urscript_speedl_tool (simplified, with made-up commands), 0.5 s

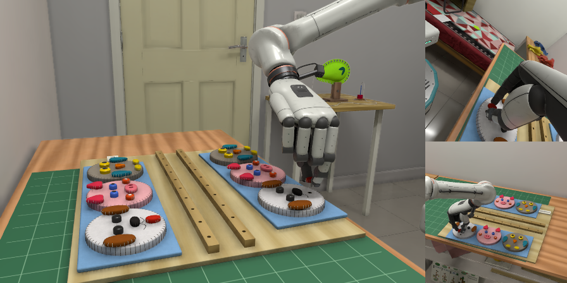R 199 251 677, 3 100 -8, 31 -9 -95, 1, tips 22 51 177, 23 83 178, 9 64 92, -14 60 81, -31 59 74. Base. Camera 321, 0 26 96, 100 -1 0

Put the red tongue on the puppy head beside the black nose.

speedl(in_tool([0.000, -0.003, 0.025, -0.01, -0.01, -0.02]), a=5)
rq_move(255)
set_thumb([0.000, 0.000, 0.000])
set_index([0.000, 0.000, 0.000])
set_middle([0.000, 0.000, 0.000])
set_ring([0.000, 0.000, 0.000])
set_little([0.000, 0.000, 0.000])
set_base([0.000, 0.000, 0.000])
